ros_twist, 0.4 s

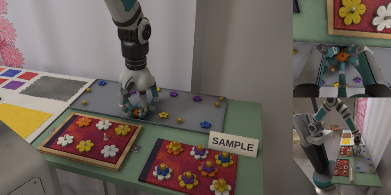R 556 106 22, 1 1 -100, 47 88 1, 35, tips 0 -25 147, 24 -8 147, 15 20 147, -15 21 147, -25 -8 147. Base. Camera 65 -366 491, 63 56 -53, 65 -76 -3

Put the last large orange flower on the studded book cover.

twist: {linear: {x: 0.000, y: 0.000, z: 0.000}, angular: {x: 0.00, y: 0.00, z: 0.00}}
gripper: {position: 0.015}
thumb: {thumb_x: 0.000, thumb_y: 0.010, thumb_z: -0.004}
index: {index_x: -0.005, index_y: 0.001, index_z: -0.003}
middle: {middle_x: 0.000, middle_y: 0.000, middle_z: -0.006}
ring: {ring_x: -0.001, ring_y: 0.002, ring_z: -0.005}
little: {little_x: 0.000, little_y: 0.000, little_z: -0.004}
cmd_vel: {linear: {x: 0.000, y: 0.000}, angular: {z: 0.000}}
